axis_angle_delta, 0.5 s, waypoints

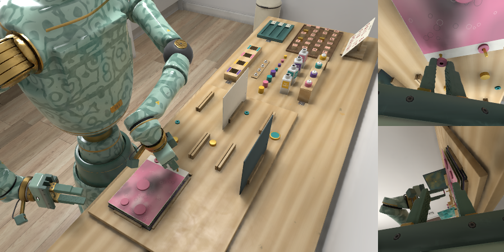R 283 -321 84, 89 43 -14, -15 -1 -99, 40. L 445 -94 86, 16 30 -94, -87 50 1, 16. Base. Camera 820 -576 813, -39 61 -69, 86 52 -3

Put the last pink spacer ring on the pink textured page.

right position: 0.0 0.0 0.0
left position: 0.8 1.3 -1.0; rotation: 0.60 -0.80 0.09 0.4; gripper: 1.3
base: 0.0 0.0 0.0
